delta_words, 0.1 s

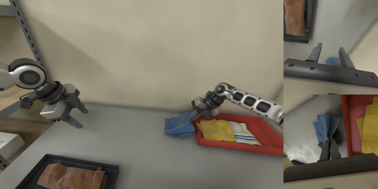R 253 434 470, -45 88 17, 87 47 -12, 5. L -217 301 327, 25 93 27, 4 -29 96, 50. Base. Head -6 32. Camera 513, 0 52 85, 100 0 0

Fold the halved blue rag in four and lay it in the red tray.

R right 5 up 4 near 1 tipaway 0 close 1 B500500500
